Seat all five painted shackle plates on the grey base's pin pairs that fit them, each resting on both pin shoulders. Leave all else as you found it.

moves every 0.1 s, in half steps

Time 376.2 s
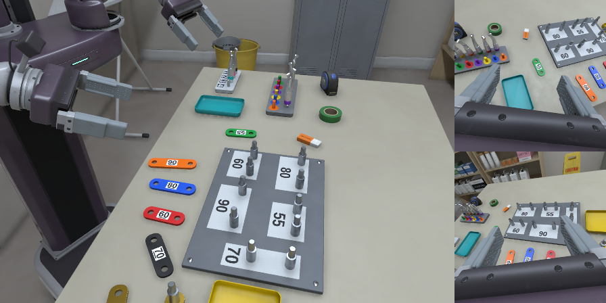C539 R459576372592538514512508401094e383492381 L486587472563562453438502421094e439483492

R498498499 L498498499
L502514494502504501500
L509536484503510503500
L518554468505522507500
L526562451509538511500
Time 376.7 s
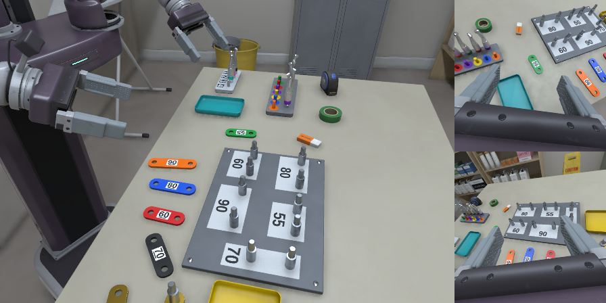C539 R459576372592538514512508401094e383492381 L489595467554565447429502429094e446488493

R500500500 L530562441514550512500
L530556441515552510500
L527552444516552509500
L528550447519552509500
L529550448518552507500
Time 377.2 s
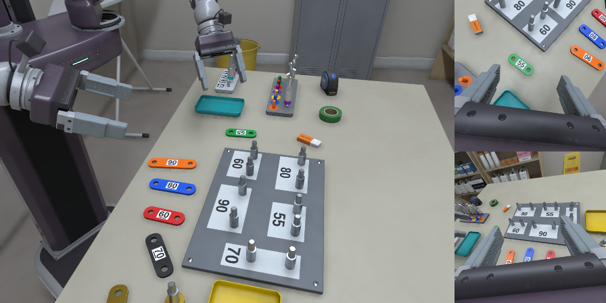C539 R459576372592538514511508401094e383492381 L497611452519578440404501471094e467498485

L530552447519552506500
L532558448519552503500
L533566450518550500500
L524564460514538499500
L515554476508520497500
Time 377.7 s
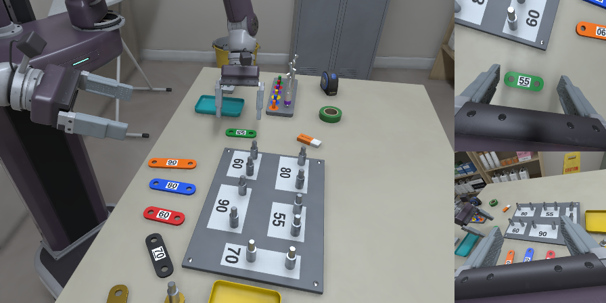C539 R459576371592538514511508401094e383492381 L505628440492586450401499513094e483512471

R496498502 L506534490503508497500
L501512496
hold
hold
hold
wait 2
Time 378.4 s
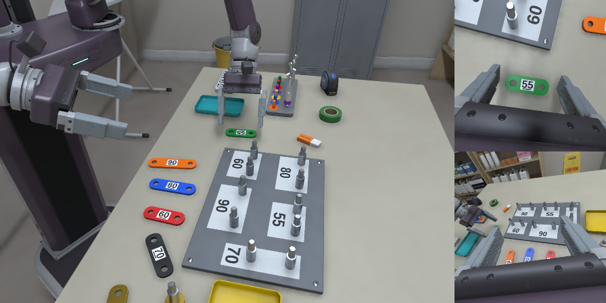C539 R459576372592538514512508401094e383492381 L506631439492586450401500515094e485517470

L496496502
hold
hold
L499500502
L500512503
L502524504
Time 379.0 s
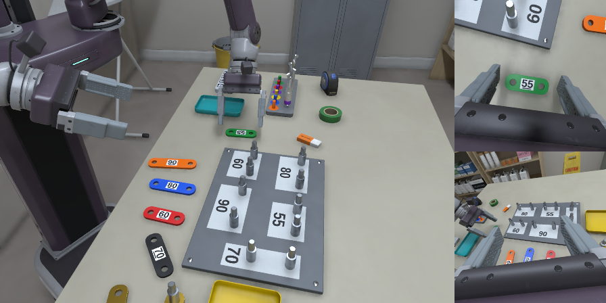C539 R459576372592538514512508401094e383492381 L506632440492586450401500515094e486518470

L499528504
L497526503
L499518502
L497512500
hold
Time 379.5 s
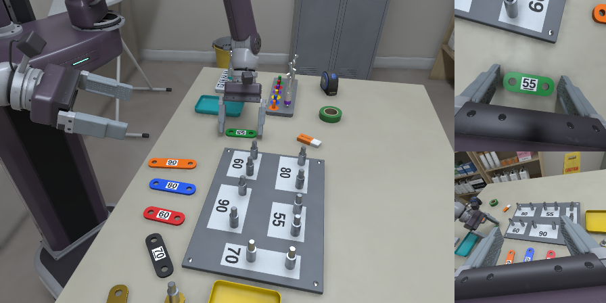C539 R459576372592538514512508401094e383492381 L506638440492586450401500515094e488523470

hold
hold
L498498499501500498460
L500498500500500500460
L497498500500500500460
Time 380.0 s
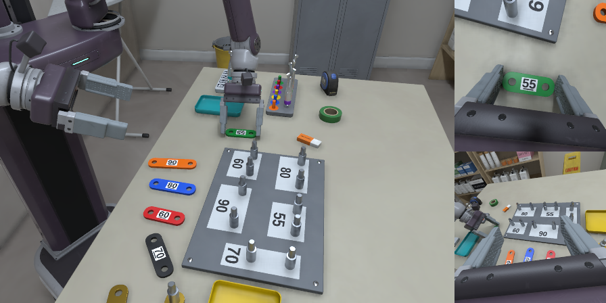C539 R459576372592538514512508401094e383492381 L506639440492587450401500515084e488523470

L497498500500500500490
L497498500500500500490
L497498500500500500490
hold
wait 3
L500472494
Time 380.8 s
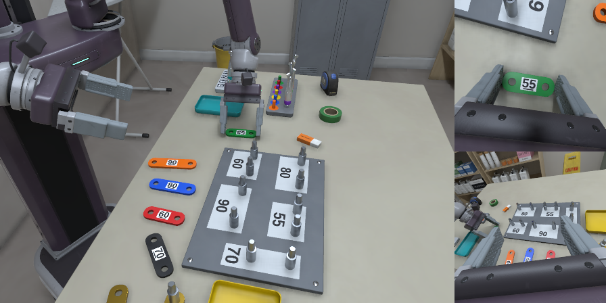C539 R459576372592538514512508401094e383492381 L506638440492587450401500515084e487523470

L505444486501496498500
L513426464507486492500
L522422442510476485500
L526432430511468481500
L527446426510462479500
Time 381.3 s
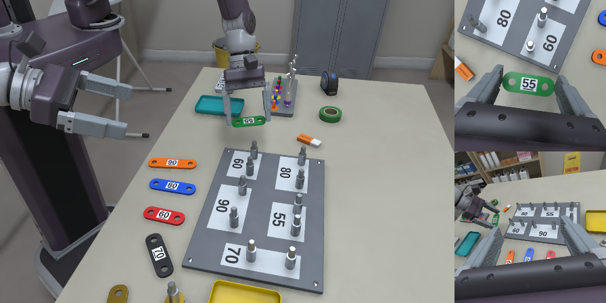C539 R459576371592538514512508401094e383492381 L512621427512590458401511495085e478507460

L528460429506460481500
L528468431503460481500
L528474431502458483500
L526476430498456485500
L525478429495456488500
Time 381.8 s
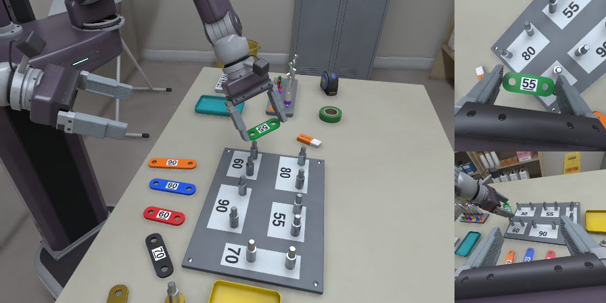C539 R459576371592538514511508401094e383492381 L520614408540587471413525458085e464507447

L524482430494458489500
L525486426489454491500
L527488420485450493500
L530492414483448498500
L530496407480448501500
